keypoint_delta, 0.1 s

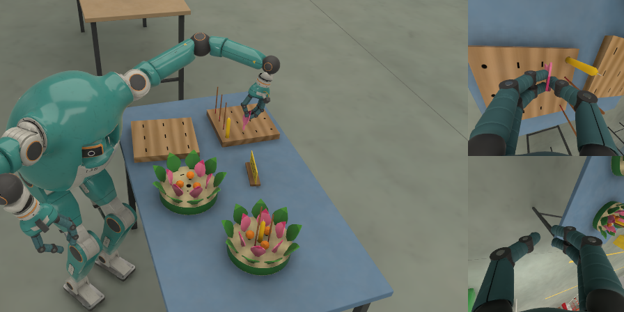R -368 1012 800, 40 91 9, 70 -37 61, 17, tips 0 -18 146, 12 16 146, -12 17 146. L 151 1141 1616, -27 96 -10, -91 -29 -30, 0, tips 0 10 145, 12 -4 145, -12 -3 146. Base. Camera 2024, 5 65 76, 100 -8 0

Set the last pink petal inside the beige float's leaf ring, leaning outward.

R500500500497502497503498503t500501500i500500500m500500500 L500492500500500500500500500t500492497i500504498m500507496 B500500500
